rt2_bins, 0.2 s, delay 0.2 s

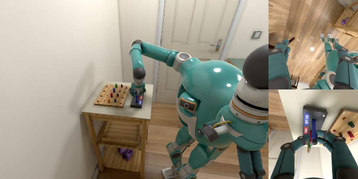R 339 -272 956, -8 -43 -90, 98 -19 0, 18, tips 0 -18 146, 12 17 147, -12 17 146. L 318 371 1203, 0 0 -100, 0 -100 0, 126, tips 0 75 145, 12 -74 147, -12 -74 147. Base. Camera 562 499 1525, -21 -81 -55, -97 26 -1

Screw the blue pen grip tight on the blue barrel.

0 128 127 128 126 127 131 218 128 128 128 128 128 128 128 128 128 128 128 128 128 128 128 0 128 128 128 128 128 128 128 128 128 128 128 128
